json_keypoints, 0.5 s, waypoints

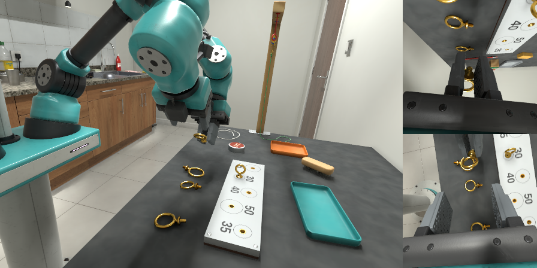R 630 -55 205, 0 68 -73, 100 -1 -1, 57. L 640 61 121, 3 -58 -82, 98 -16 15, 16. Camera 773 -498 331, -24 91 -33, 96 28 6
{"right": {"points": [629.9, -136.6, 293.6, 590.9, -55.0, 205.8, 668.2, -55.4, 205.1]}, "left": {"points": [636.5, 130.1, 218.6, 657.9, 57.9, 123.4, 622.5, 63.8, 117.9]}}

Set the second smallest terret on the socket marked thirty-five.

{"right": {"points": [641.4, -91.5, 261.4, 602.8, -6.4, 176.7, 680.1, -7.0, 176.2]}, "left": {"points": [639.4, 127.8, 218.2, 649.8, 42.9, 133.4, 629.6, 42.9, 133.4]}}
